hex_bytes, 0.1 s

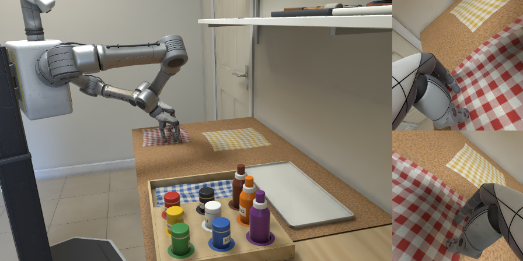R -147 551 1539, -2 100 0, 99 2 17, 18, tips 15 27 134, 16 74 135, 6 47 80, -11 44 71. L -178 551 1738, -2 100 0, -99 -2 -16, 18, tips 15 -27 134, 16 -75 135, 7 -47 80, -11 -44 71. Base. Camera 568, -1 32 95, 100 4 0

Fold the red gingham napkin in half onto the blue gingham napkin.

8057F5802800800800D418008008008008008008008008008008008008068127F7800800800D38800800800800800800800800800800800800800800800
